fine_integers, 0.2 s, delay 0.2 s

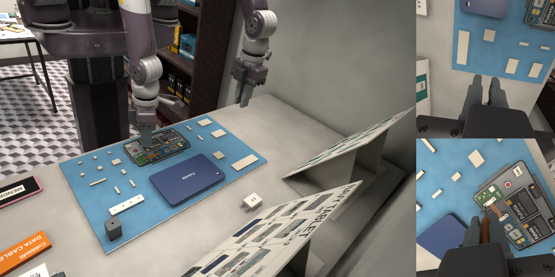R 408 -67 98, 0 0 -100, -89 46 0, 16. L 514 201 217, 0 0 -100, -100 1 0, 14. Base. Camera 932 -361 578, -55 58 -60, 64 75 14
40785,-6711,9805,16242,-26858,-28,1610,51407,20111,21670,-22082,22313,14,1417,0,0,0

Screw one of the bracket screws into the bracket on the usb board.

40929,-6724,9811,26747,-16367,-3,900,51442,20095,21645,-22082,22313,17,1417,-4,-5,1
